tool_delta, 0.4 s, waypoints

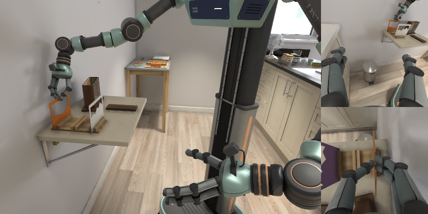R -447 332 847, -5 88 -47, -100 0 10, 0, tips 0 -7 145, 12 7 146, -12 7 147. L 59 323 366, -88 26 39, 39 -5 92, 126, tips 0 75 145, 12 -74 147, -12 -74 147. Base. Camera 469, 1 40 92, 100 -3 0

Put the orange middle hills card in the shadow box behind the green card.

R506499488t500511495i500494498m500489495 L500500500500500500500 B500500500
